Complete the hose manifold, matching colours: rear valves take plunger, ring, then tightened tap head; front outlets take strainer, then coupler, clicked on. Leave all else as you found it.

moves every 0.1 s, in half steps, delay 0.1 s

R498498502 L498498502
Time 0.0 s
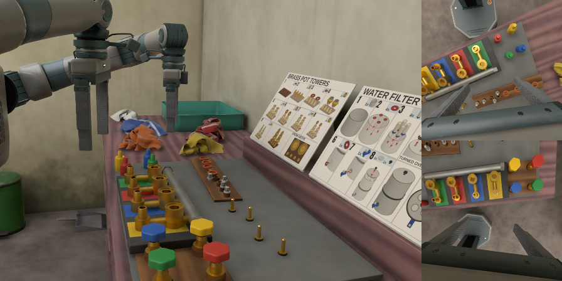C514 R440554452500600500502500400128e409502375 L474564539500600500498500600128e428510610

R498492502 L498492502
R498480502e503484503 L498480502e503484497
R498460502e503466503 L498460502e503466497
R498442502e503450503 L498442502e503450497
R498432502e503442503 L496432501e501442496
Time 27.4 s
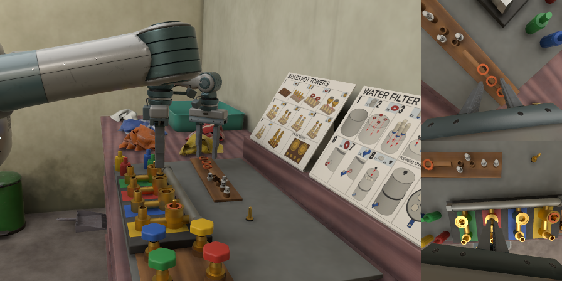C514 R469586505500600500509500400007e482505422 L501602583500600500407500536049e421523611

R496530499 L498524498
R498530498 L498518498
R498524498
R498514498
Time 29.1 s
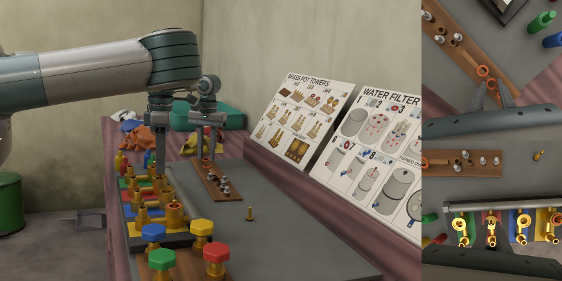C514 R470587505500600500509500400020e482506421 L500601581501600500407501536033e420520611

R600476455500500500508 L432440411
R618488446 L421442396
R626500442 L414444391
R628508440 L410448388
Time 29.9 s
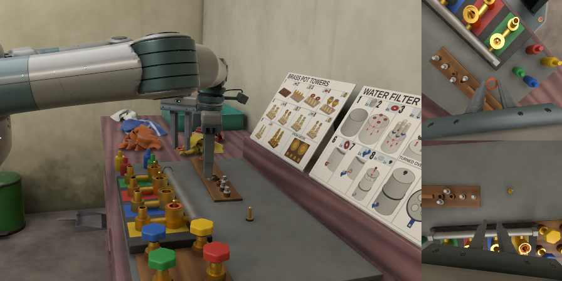C514 R507586489499600500509500400028e482511408 L476585550502600501407501536033e418509611

R621538445 L415488395e526480465
R601540453 L427504412
R577538466 L445514433
R547534480 L464524457
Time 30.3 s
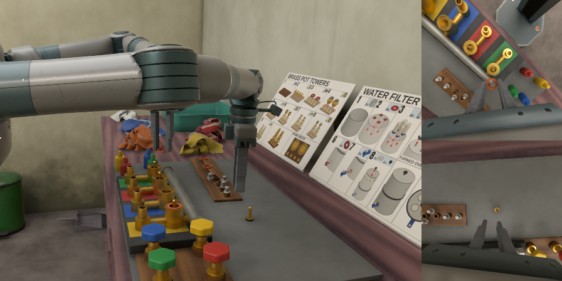C514 R526593481499600500509500400028e483516408 L464583534501600501407501536033e422506606

R523526491 L480526477
R507518497 L490520492
hold
hold
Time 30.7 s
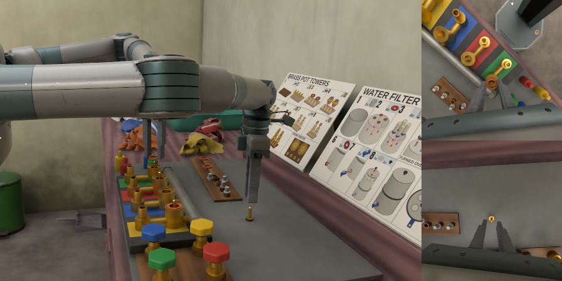C514 R530597479500600500509500400028e483518409 L461587530501600500407500536033e423508605

R498498500
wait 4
R498496502 L500500502
hold
hold
R498498502 L498498502
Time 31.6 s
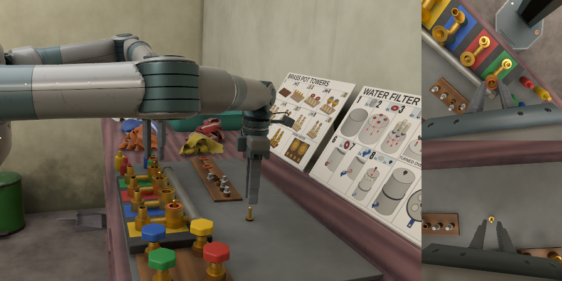C514 R530597480500600500509500400028e483518409 L461588530501600500407500536033e423508605

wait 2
R498504502 L498500500
R498514502 L498504500
R498528500 L498514500
R498538500 L496522499
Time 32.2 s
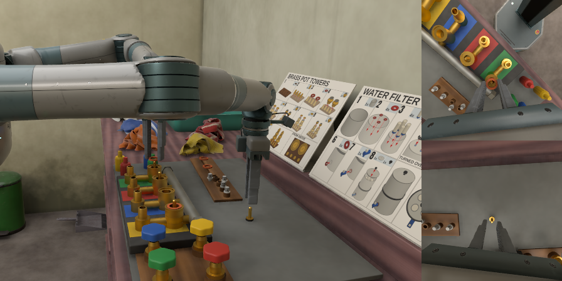C514 R530598480500600500509500400028e483519410 L461588530501600500407501536033e423509605

R496536499 L496526499
R496528499 L498524500
L498518500
R498506500 L498512500
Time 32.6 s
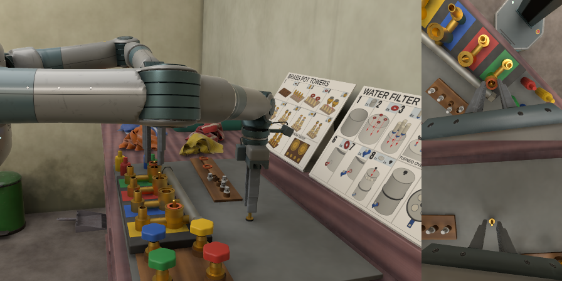C514 R530604480500600500509500400028e483522410 L461592530500600500407500536033e424512605

hold
hold
hold
hold
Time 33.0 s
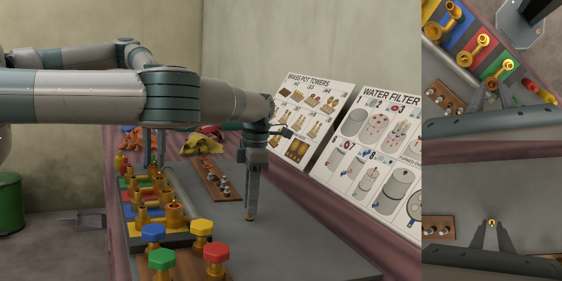C514 R530605480500600500509500400028e483523410 L461593530501600500407501536033e424512605

R498498500500500500472 L498498500500500500512
hold
hold
hold
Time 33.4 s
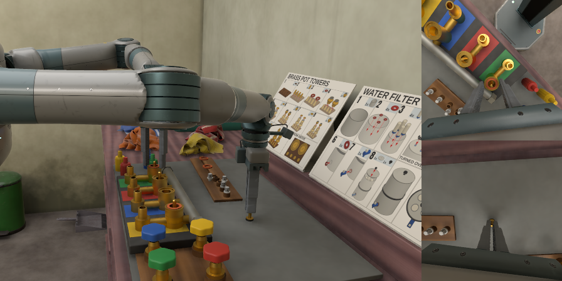C514 R530605480500600500509500400007e483523410 L461593530500600500407500536045e424512605

R496494499 L498496500
R496476499 L498480502
R492452500 L501464504
R475428501 L515460518500498500500
R450416503 L533466536
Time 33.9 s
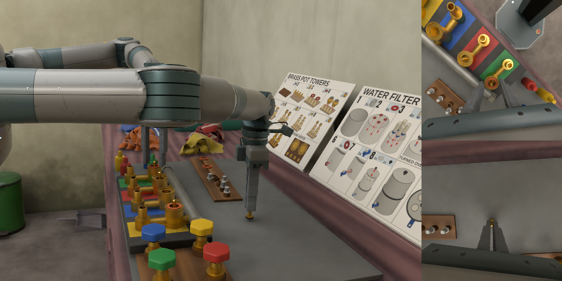C514 R530601480500600500509500400007e483520409 L462590530500600500407500536045e423510606

R417414504 L560480560500496500500e486496515
R389420504 L580492581500496500504e486504517
R370432504 L595504597500494500500
R360442504e484456462 L600514602
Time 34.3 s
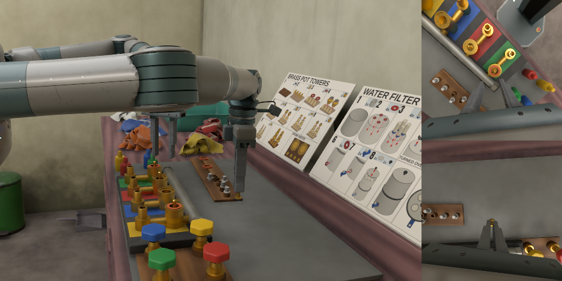C514 R517588480501600500509500400007e481512402 L471587540500600500406500534049e421510608

R358454503e486462470 L604522605500496500500
R356464503e488466479 L603528607500496498500
R358478503e491474486 L603534607500494498500
R364490505 L598538602
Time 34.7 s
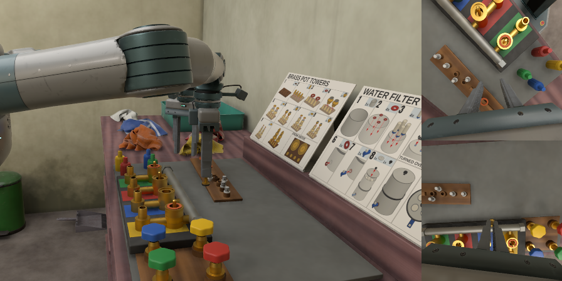C514 R495581481501600500509500400007e479505397 L488591557499600499405500532049e421515609

R387506504 L582542584502496498500
R411518503 L562542563
R444524502 L538538539
R469526499 L520530521
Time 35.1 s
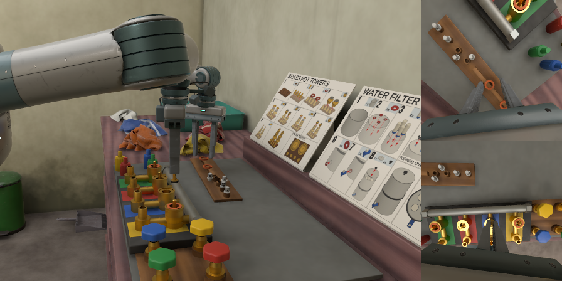C514 R478582481501600500509500400007e479505397 L500597570499600499405499530049e424520606

R486520499 L507518508
hold
L498502500500498498500
hold
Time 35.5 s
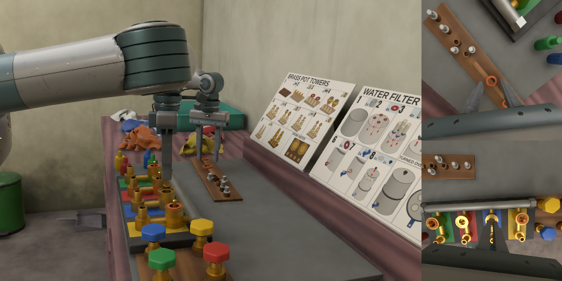C514 R476585481500600500509500400007e479506397 L502601572500600500405500530049e424522606

hold
hold
R498500500 L498502498
R498506500 L498508498
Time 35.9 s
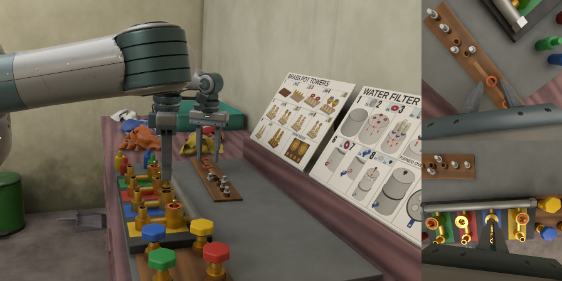C514 R476585481500600500509500400007e479506397 L502601572500600500404500529049e424522606

R498516500 L498518498
R498524500 L498526498
R498528500 L498526498
R498528500 L498520498
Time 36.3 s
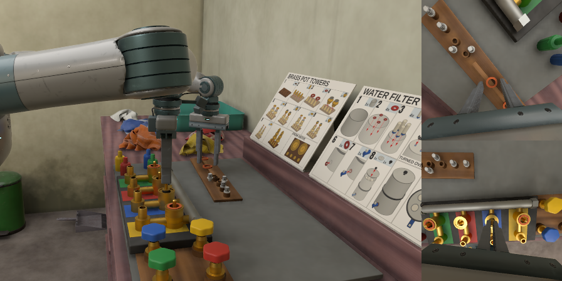C514 R476588481500600500509500400007e479508397 L502605571500600500404500529049e425524606

R498522500
R498514500
hold
hold
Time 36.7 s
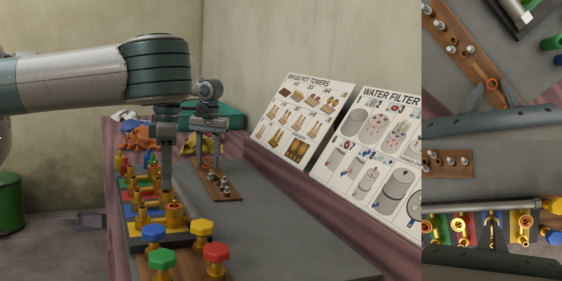C514 R476592481500600500509500400007e480510397 L502606571500600500404500529049e425525606

hold
hold
R498498500500500500513 L498498500500500500481
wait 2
L498498500
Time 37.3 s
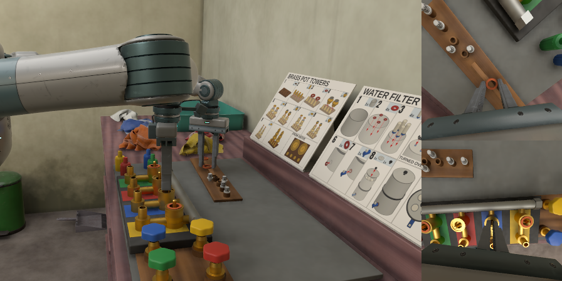C514 R476592481500600500509500400007e480511397 L502606571500600500404500529033e425525606

hold
L498498500500500500496
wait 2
R498494500 L498490500
R498484500 L496474499e503482495
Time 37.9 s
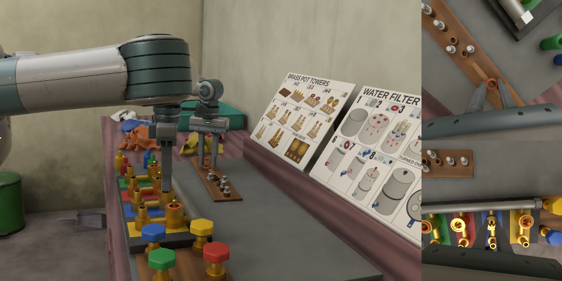C514 R476592481500600500509500400020e480511397 L502606571500600500404500529033e425525606

R499472496e496482499 L492458488500502500500
R503462488500502500500 L482448471
R512458466500504500500 L469444444500504500500
R525462434500506500500 L455444418500506500500
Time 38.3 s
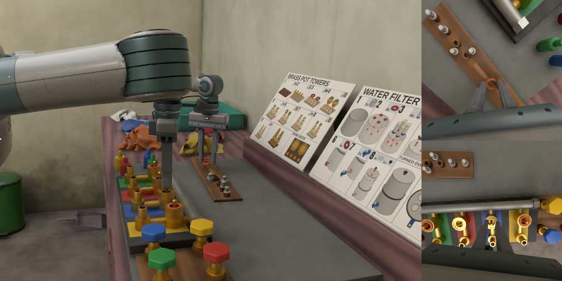C514 R476588480500600500508500400020e479507395 L501600569500600500405500530033e425519606

R540466404500508500500 L445446398500506500500
R549472382500510500500e457502390 L437446386500506500500
R554476369500512500540e450508384 L435448379500506502500
R555480363500512500540e445508389 L433452379500508502500
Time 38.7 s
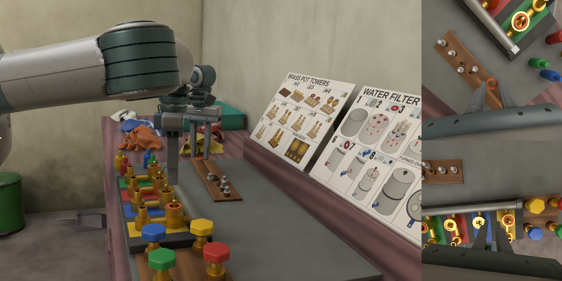C514 R483583466500600500504500400020e473507379 L493592553501600500406501533033e425514604

R555484361500512500540e442514393 L434456381500508502500
R555490361498512500516e442516403 L434460381500508502500
R557496363498512500500e442522409 L434464383498508500500
R557500363498512500500e444522420 L434472381498508500500
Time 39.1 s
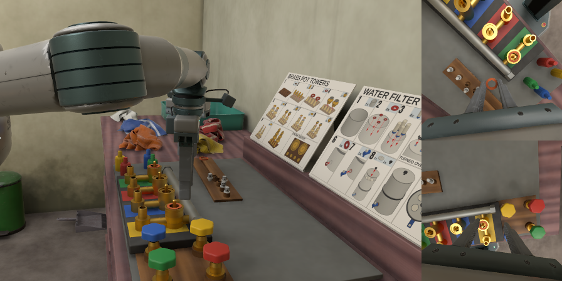C514 R493580444499600501497501400069e463509361 L483585533500600500407500537033e429508597

R557506365498512500500e446522429 L434482383500508500500
R554514367498512500500 L435492385500506502500
R547520381498510498500 L442502399500506502500
R538526404498508498500 L454514420
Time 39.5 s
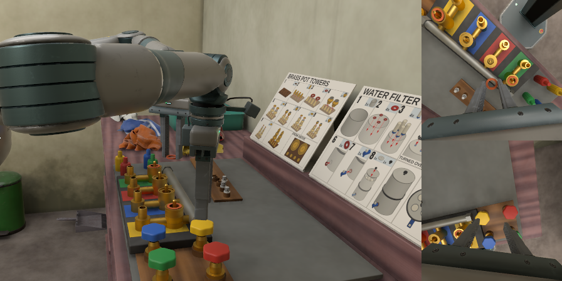C514 R502582422499600501491500400069e454513350 L474582514500600501409500541033e434505588

R524530436 L467522446498504500500
R514530464 L480528469
R505524485 L488524487
hold
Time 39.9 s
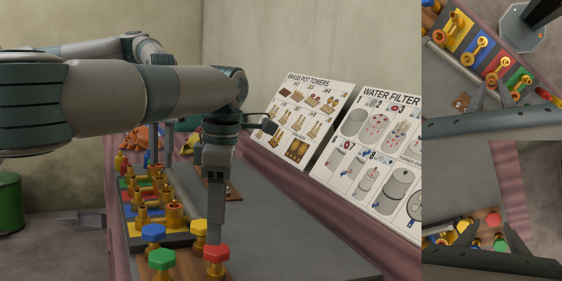C514 R507587412500600500488500401069e452516347 L469586505500600500409500542033e437508584

hold
hold
hold
hold
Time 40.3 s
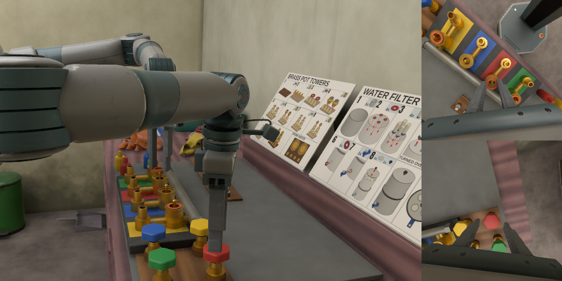C514 R507588411500600500488500401069e452517347 L469587505500600500409500543033e437508583

hold
hold
R497498503
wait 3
R497500503 L498500502
R497506503 L497504503
R497520503 L497514503
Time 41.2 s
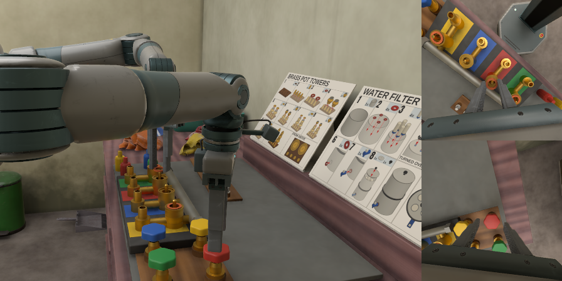C514 R507589412500600500488500401069e452517347 L469588505500600500409500543033e437508583

R498534502 L498522502
R498540502 L498526502
R498540500 L498524502
R498530502 L498518502
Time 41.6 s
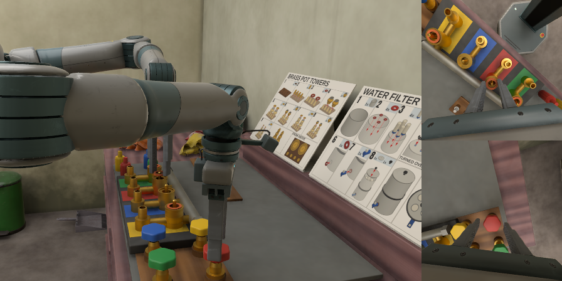C514 R507595412500600500488500401069e452519347 L469591505500600500409500543033e438511584

R498520502
R498508502 L498506502
hold
hold
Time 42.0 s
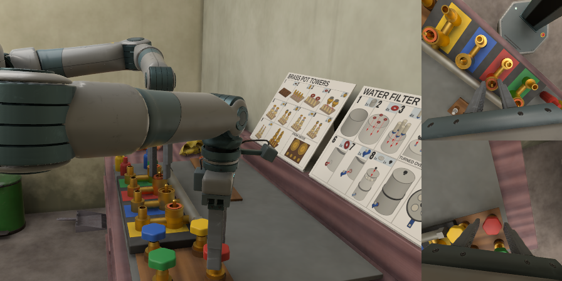C514 R507597412500600500488500401069e452520347 L469593505500600500409500543033e438512584

hold
R498498502500500500460 L498498502500500500511
R498498502500500500460
R498498502500500500460
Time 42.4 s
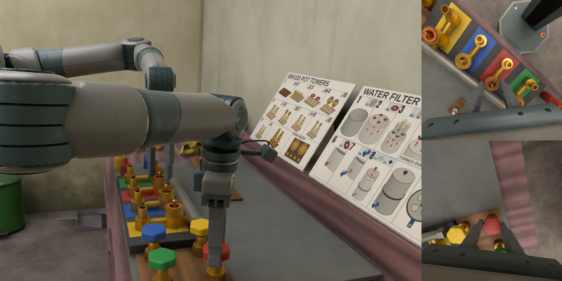C514 R507598412500600500488500401050e452520347 L469593505500600500409500543044e438512584

R498498502500500500490
R498494502500500500490 L498496502
R498482502500500500490 L498482502
R498464502e503482505 L499470506
R494442507500498500500 L505464526
R490424518500492500500 L513466550500498500500
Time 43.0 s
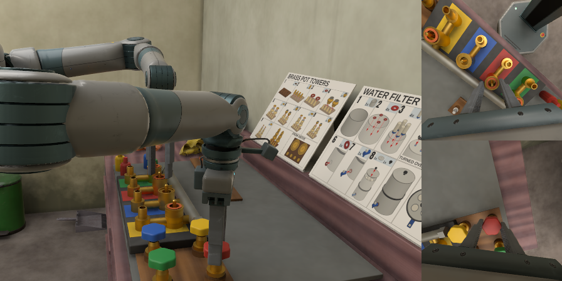C514 R507595412500600500488500401050e452518347 L469591506500600500409500543044e437510584

R479412547500478500500 L527474584
R469406575500464500500 L537482613500498500504e460496569
R457412601500452500500e538456549 L542490632500498500500
R452418616500444500500e546454561 L545496641500496500500
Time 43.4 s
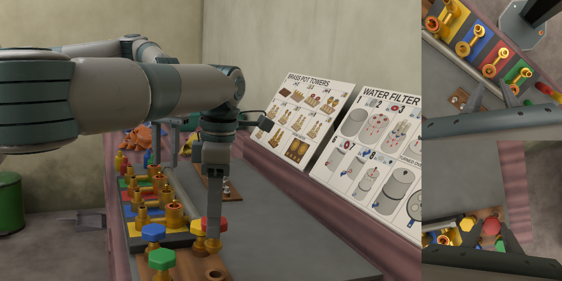C514 R504582419500600500501500400050e455513351 L473587519500600500409500542048e431509595

R448430624500440500500e550454570 L546500643
R448442626500440500500e553460577 L546504643500496500500
R448454626500440500500e555464586 L546508643
R447464628500438500500e554468590 L548510644500496498500
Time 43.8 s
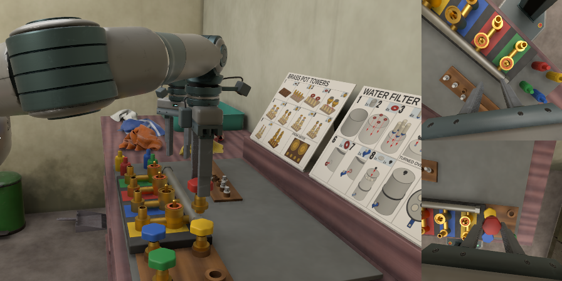C514 R496571438500600500532500405050e463506362 L481587541500600499408500540048e423511606

R447472628500438502500e555474596 L548514644
R447478628500438500500e551474601 L548518646502496498500
R445484627500438500500 L546520645
R445490627502438500500 L546524643502496500500
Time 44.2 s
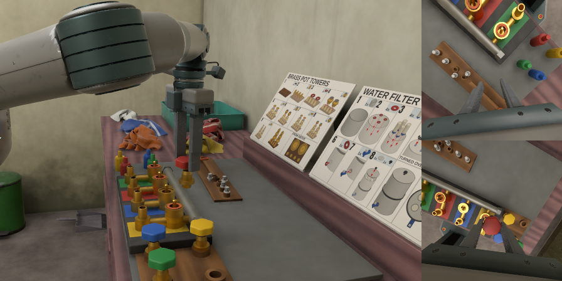C514 R488567458500600499562499422050e471501378 L489590564500600499408500538048e418514613

R447496628502438500500 L545528641
R447502628502438500500e541494620 L544532633
R448506626500438500500e536494623 L537536611500498498500
R448510626500440500500e532498626 L526536586
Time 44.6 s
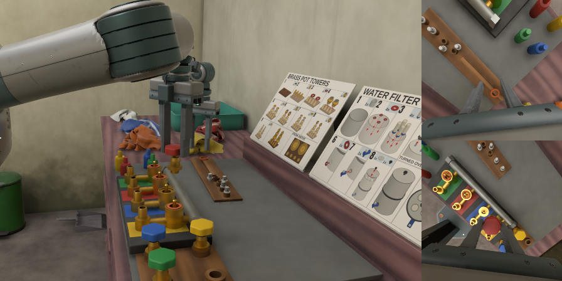C514 R480567479500600500585500448050e477499397 L496594586499600499407499537048e416519615

R448516624500440500500e528508625 L515532552
R452522616502442500500e522516622 L507526526502498498500
R458528597502452500500 L502516509
R468532573502464500500
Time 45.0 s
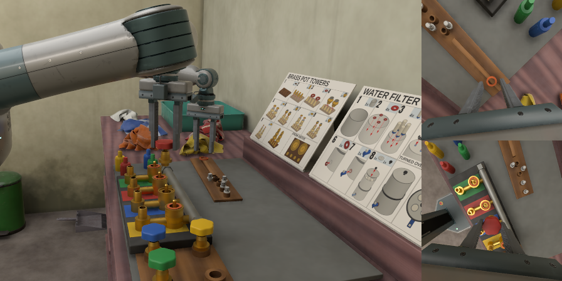C514 R472570498500600499598500478050e481500416 L498600595500600499407500536048e416522615

R478530544502478500500
R489526522
R494518507 L498498498
R496510499500498500500
